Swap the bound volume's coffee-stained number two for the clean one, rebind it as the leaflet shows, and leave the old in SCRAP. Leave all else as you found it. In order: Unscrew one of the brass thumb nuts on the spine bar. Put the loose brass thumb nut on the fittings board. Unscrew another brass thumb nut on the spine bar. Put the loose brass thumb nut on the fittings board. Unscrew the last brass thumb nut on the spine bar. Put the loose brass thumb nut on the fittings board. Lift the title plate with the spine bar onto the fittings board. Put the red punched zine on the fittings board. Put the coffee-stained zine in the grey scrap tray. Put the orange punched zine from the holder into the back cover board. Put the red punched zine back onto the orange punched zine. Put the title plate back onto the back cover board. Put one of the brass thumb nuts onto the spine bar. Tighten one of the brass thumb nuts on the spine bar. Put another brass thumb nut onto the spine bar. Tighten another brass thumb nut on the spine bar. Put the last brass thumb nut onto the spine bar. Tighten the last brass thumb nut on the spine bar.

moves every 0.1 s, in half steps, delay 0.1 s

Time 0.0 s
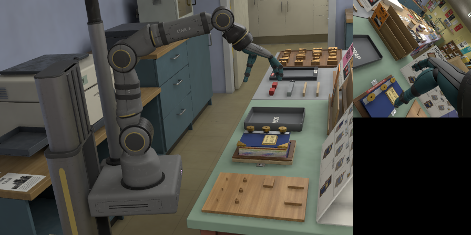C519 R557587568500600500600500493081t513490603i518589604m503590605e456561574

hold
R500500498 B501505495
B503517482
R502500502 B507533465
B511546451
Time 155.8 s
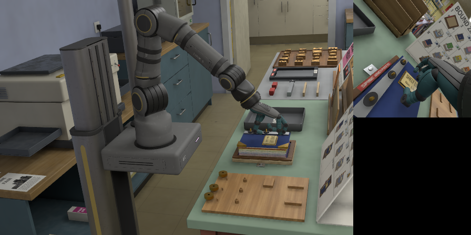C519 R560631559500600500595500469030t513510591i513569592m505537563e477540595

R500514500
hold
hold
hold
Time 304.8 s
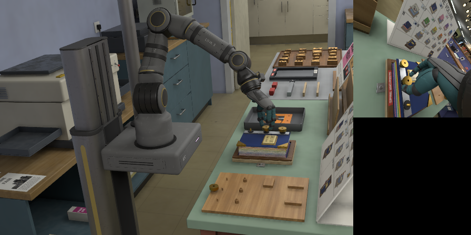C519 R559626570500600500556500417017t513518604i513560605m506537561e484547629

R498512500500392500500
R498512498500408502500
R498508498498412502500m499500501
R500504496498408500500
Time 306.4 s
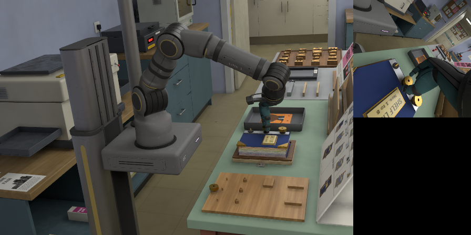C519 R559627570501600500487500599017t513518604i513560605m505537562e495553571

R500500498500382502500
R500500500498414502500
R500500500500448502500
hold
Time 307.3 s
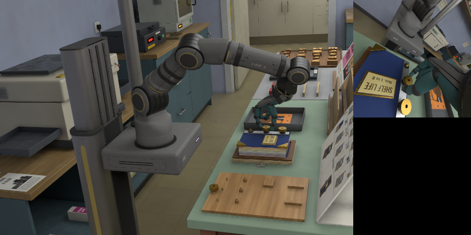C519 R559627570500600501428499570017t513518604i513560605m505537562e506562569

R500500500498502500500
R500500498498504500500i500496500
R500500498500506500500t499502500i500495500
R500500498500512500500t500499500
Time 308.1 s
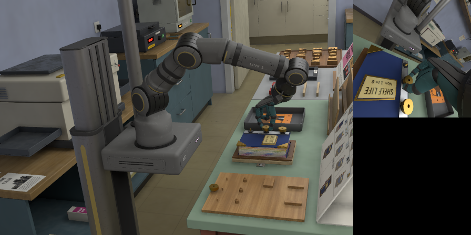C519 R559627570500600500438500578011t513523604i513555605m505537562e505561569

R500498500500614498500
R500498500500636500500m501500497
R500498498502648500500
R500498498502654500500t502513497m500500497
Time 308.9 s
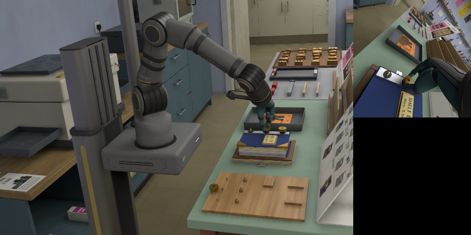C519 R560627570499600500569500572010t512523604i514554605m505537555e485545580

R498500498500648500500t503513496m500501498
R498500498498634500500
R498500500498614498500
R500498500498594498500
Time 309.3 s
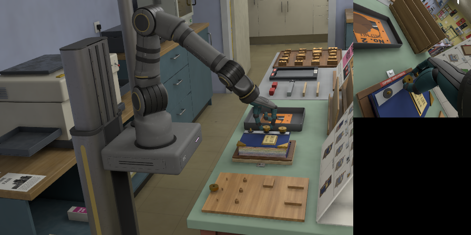C519 R559627570498600500600502502009t513525604i514556605m505538553e476539596

R500498500498582498500
R502498500500578498500t502510497e504502552
R502496500498580498500
R502496500498586500500
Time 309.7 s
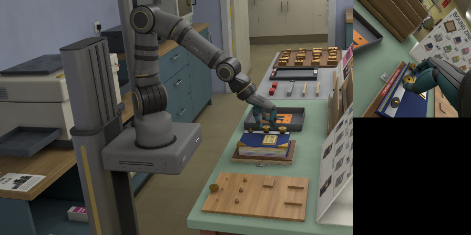C519 R559627570500600501590500456009t514525604i514556605m505538553e473539604

R502498500498594500500
R502500498500612502500
R502502498500630502500
R502504500500646502500
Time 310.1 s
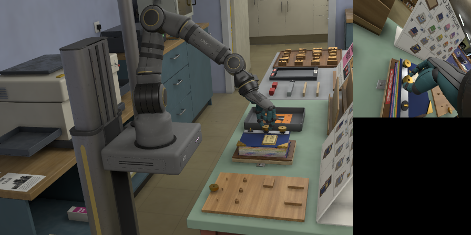C519 R559627570500600500556500417010t514524604i514555605m505538553e479543621

R502504502500652500500
R500504502500654500500e624604549
R500502500500654500500
R500500500500654500500
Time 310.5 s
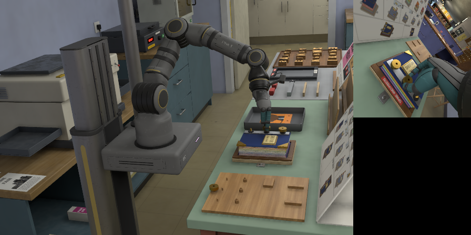C519 R559627570500600500478500402010t514524604i514555605m505538553e497558638

R500500500500652502500
R500500500502632502500
R500498500502610502500
R500498498502590500500e551528440
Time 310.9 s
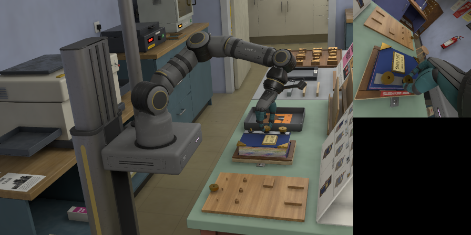C519 R559628570500600500416500446010t514523604i514554605m505538553e515571633

R500498498500578500500
R500498498502554500500
hold
R500496498502512498500
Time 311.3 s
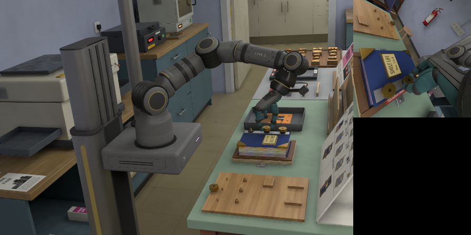C519 R559628570499600500401499483010t513523604i514554605m505538553e522576625

hold
hold
hold
R500500498500500500500
hold
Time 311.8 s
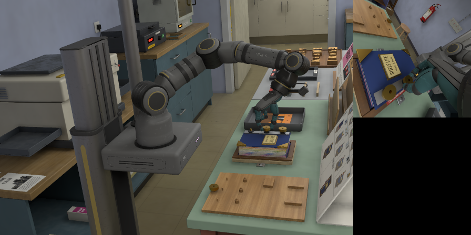C519 R559628570499600500401500487010t513523604i514554605m505538553e523576623

hold
hold
R500498498500482498500t502511497i500491497
R500496498500464498500t501505499i500496499
R500496500500438498500t500499500i500501500
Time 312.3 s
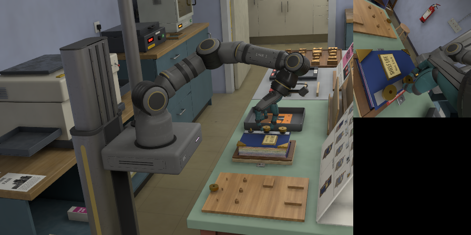C519 R559628570499600500401499486011t513523604i514554605m505538553e523576623

R500496500500416498500i501501500
R500496500500390498500t499498500i501502500
R500494500500372498500t500498500i501502500e413442568
R500494500500360500500t499498500i500502500
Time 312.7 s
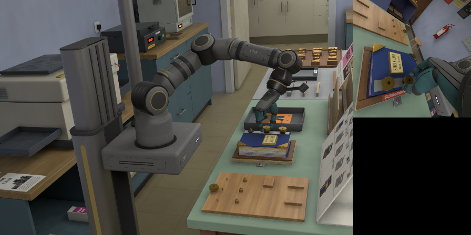C519 R559628570500600500413500450013t514521604i514556605m505538553e517573631

R500494500498354500500
R500496500498352500500i499501500m500499502
R500498500498352500500i499502500m500499506e379402481
R500498500500352500500m500498506
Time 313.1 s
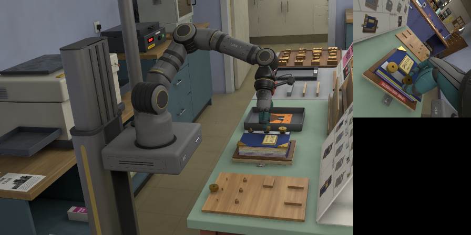C519 R559627570500600500471500404016t513519604i514558605m505538553e501562639

R500500500500354500500m500499506
R500500500500356498500m500500504
R500502500500360498500i500501500
R500506500500376498500m500501502e426448349
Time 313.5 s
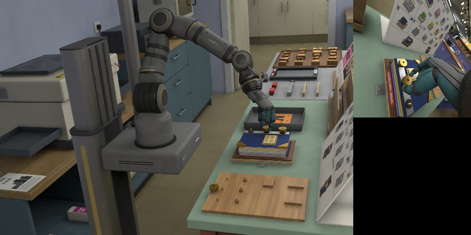C519 R559626570500600500547500412016t513519604i513559605m505536560e483546627

R498510500500396500500
R498512498500412502500t500499500
R498508498500418502500
R500504496498414502500
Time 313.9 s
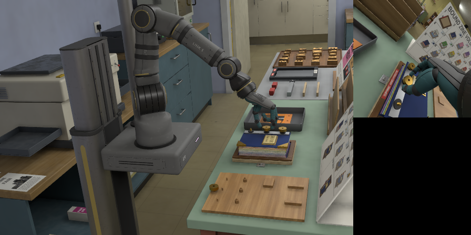C519 R559627570500600501590500456017t513519604i513560605m505537562e473539606

R502500496498408498500
R504498498500400498500
R504498498500384496500
R504498498500370498500
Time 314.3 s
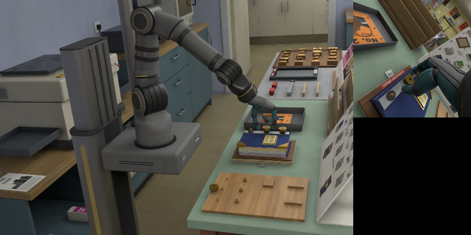C519 R559628570499600500600501501018t513518604i513561605m505537562e475539598

R502498496500360498500e552530398
R500498496502356498500
R498500496502356498500
R498500496502356500500
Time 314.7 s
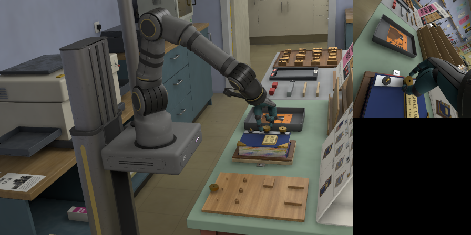C519 R559627570500600499574501567018t513518604i513561605m505537562e483543584

R500500498500356500500
R500500498500356500500
R500500498500356500500
R500500498500360502500
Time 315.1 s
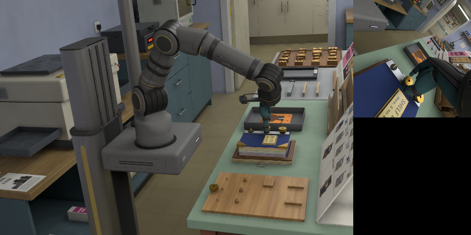C519 R559627570501600500505500600018t513518604i513561605m505537562e493552571

R500500498500376502500
R500500500500398502500
R500500500500436502500
R500498500498466500500
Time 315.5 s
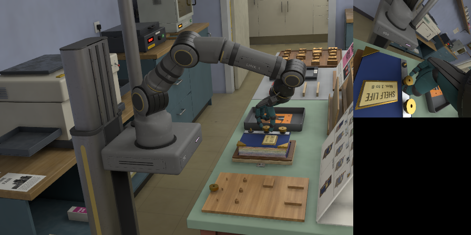C519 R559627570500600501440500580018t513518604i513561605m505537562e504561569

R500498500
hold
hold
hold
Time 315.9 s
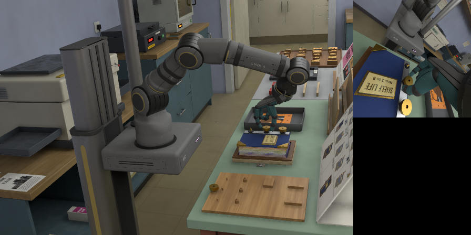C519 R559627570500600500428500570018t513518604i513561605m505537562e506562570

Rt500504500i500496500
R500500500500502500500
R500500500500504500500t500504500
R500500500500506500500t500501500i500496500
R500500500500508500500t500499500
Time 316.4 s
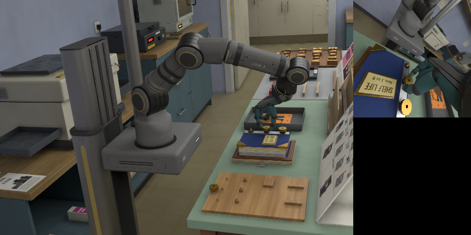C519 R559627570500600500429500570014t513521604i513557605m505537562e506562570

R500500500500514500500i500496500
R502500500502522500500t500505499i500497499
R502500498500542500500t501509498i501493498m500500497
R502500498500566500500t500507499i500496499
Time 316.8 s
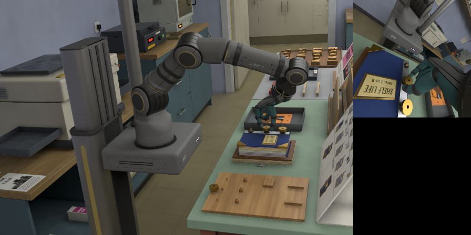C519 R559627570500600500434500575013t513520604i513555605m505537562e505561569

R500498498500598500500i500495499
R500498500500626500500m500500497
R500498500502644500500i501494498
R500498500502652500500t502507499i501493498m500500497
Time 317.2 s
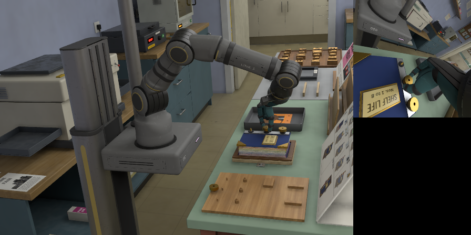C519 R560627570500600499472501596011t512522604i513555605m506537559e499557569

R498500498502656500500t503509498i501493498m500500497
R498500498502656500500t503511498i501492498
R498500498500656500500t503512497i501491498m500500498
R498500498500656500500t503513496i501490497m500500498
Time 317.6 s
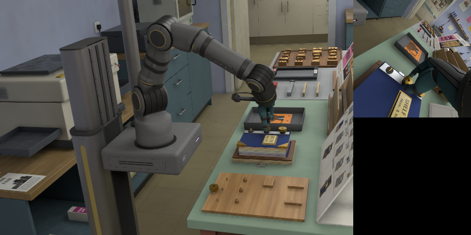C519 R560627570500600500551500586011t511522604i513553605m506537555e486546578

R498500498500650500500
R496500500500644500500t504514496i502488496m500501498
R496500500500626500500
R498500500498604498500
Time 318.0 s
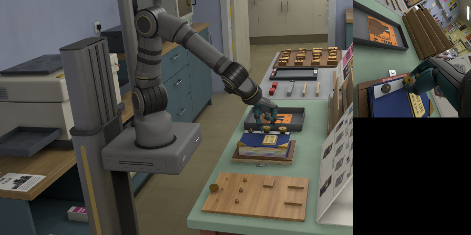C519 R560628570499600500598501521010t511523604i513554605m506537553e477540594

R500498500498586498500
R500498502498576498500
R502498502500574498500e504502546
R502498502500578498500
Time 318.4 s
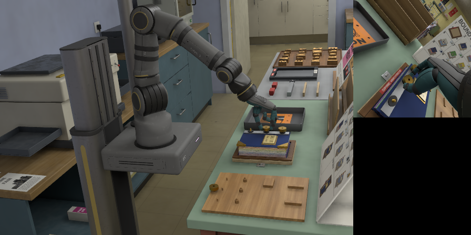C519 R559627570499600500595501469010t512524604i514555605m506538552e473539602

R502498500498584498500
R502498500498590500500
R502498498498606502500
R502500498498626502500
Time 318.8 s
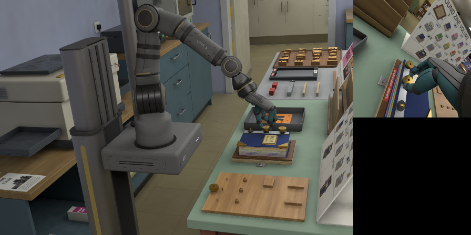C519 R559627570501600501573500432010t512524604i514554605m506538552e476540613

R502502500500642502500
R502504502500652502500
R502506502500654502500e626598557
R502504502500656502500
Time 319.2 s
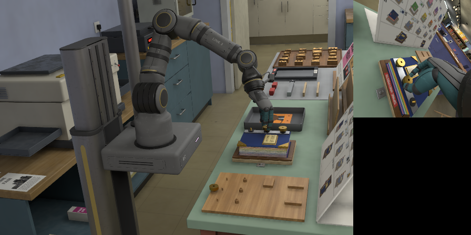C519 R559627570501600500511500401010t512524604i514554605m506538552e490550632

R502504502500656502500t504513497i501487496
R500502500502654502500
R500502500502634502500
R500502500502610502500e575550441
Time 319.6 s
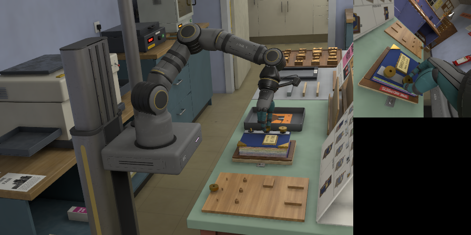C519 R559627570501600500433500425010t512524604i513554605m506538552e510565634

R500500500502592502500
R500500500502580502500
R500500498502558502500
hold
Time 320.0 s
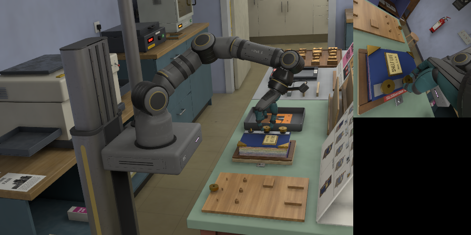C519 R559628570501600500404501472010t513524604i513554605m506538552e520572625

hold
hold
hold
R500500498500486500500t503511497i502490497
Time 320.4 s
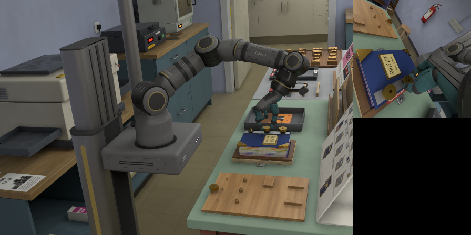C519 R559628570500600500401500486010t513524604i513554605m506538552e522574622

R500500498500468500500t501504499i500496499
R500500498500440500500t500499500i500501500
R500500498500418500500t500499500i500501500e456466548
R500500498500394500500t499498500i500501500
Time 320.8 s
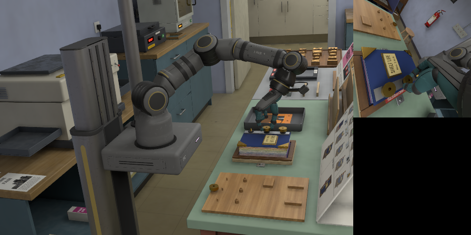C519 R560628570500600500404500473011t514523604i512555605m506538552e521573625

R500498500500374500500t499498500i500502500
R498498500500362500500t499497500i500503500e398428550
R498498500498356500500
R498498500498354500500m500499504
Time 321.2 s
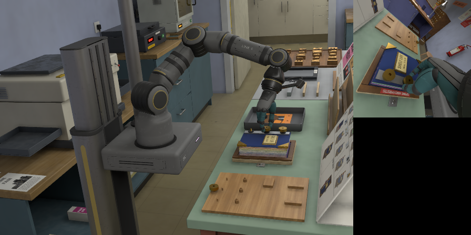C519 R560628570500600501437501423015t513520605i513558605m506538552e509565634

R500500500498354500500m500499505
R500500500500354500500m500500505e383408439
R500502500500354500500m500500505
R500502502500362500500m500500505
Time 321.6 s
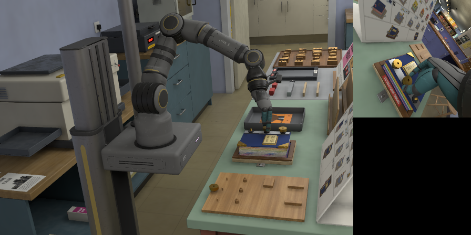C519 R559627570500600500510500400017t513519605i513560605m506537557e491551632

R500504502500368500500m500500502
R500506502500384500500m500500502
R500508500500402500500
R498510498500416500500
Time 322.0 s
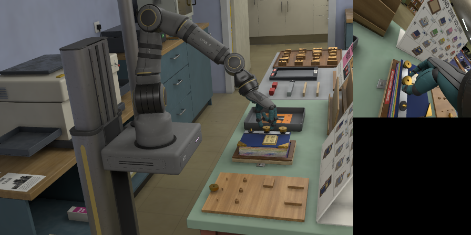C519 R560626570500600500574500432017t513518605i513560605m506537561e476540613

R498506496500424500500
R498504496500422500500
R502500496498416500500
R504498498498410498500
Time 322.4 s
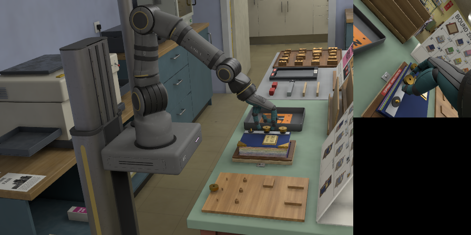C519 R559628570499600501595501470018t513518605i513560605m506537562e473539602

R504498498500398496500
R504496498500382496500
R502498498500368498500e550522410
R502498498500358498500
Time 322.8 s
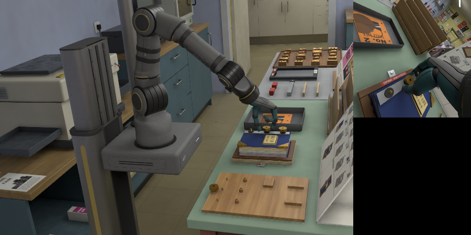C519 R559628570499600500598501522018t513518605i513560605m506537562e477540595

R500500496502356498500
R500500496502354500500
R498500496500356500500
R498500498500356500500
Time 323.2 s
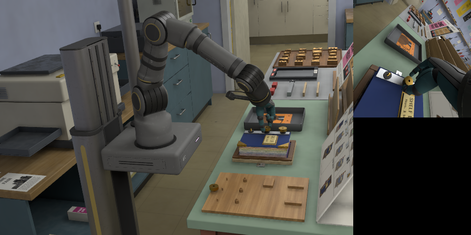C519 R560627570500600500555500584018t513518605i513560605m506537562e486545579

R498500498500356500500
R500500498500356502500
R500500498500364502500
R500500498500380502500
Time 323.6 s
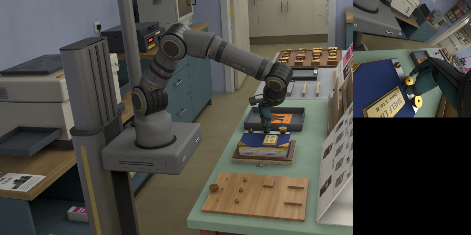C519 R559628570501600500480500598018t513518605i513560605m506537562e498555570

R500500500500410502500
R500500500500446500500
hold
R500498500
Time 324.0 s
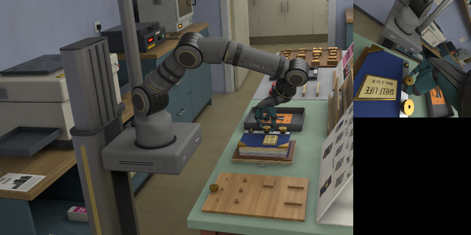C519 R559628570500600501431500573018t513518605i513560605m506537562e506561570

R500498500498498500500
hold
hold
Rt500505500i500495500
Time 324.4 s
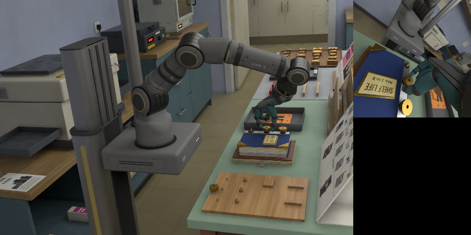C519 R559628570500600500429500570018t513518605i513560605m506537562e507561570

R500500500500502500500
R500500500500504500500t500505500i500495500
R500500500500508500500t500500499i500495500
R500498500500514500500
